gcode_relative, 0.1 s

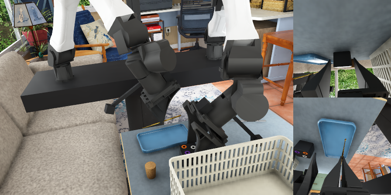R 370 -14 810, -3 48 -88, -100 -8 -2, 3. L 491 41 777, -10 -74 -66, 99 -13 -1, 60. Camera 907 -135 1163, -88 14 -46, 20 98 -8

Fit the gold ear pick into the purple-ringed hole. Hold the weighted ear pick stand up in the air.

T1 G91 G1 X0.0 Y0.0 Z0.0 A0.0 B0.0 C0.0 S0.0
T2 G91 G1 X-0.4 Y-0.1 Z-1.0 A-0.3 B0.1 C-0.1 S59.9
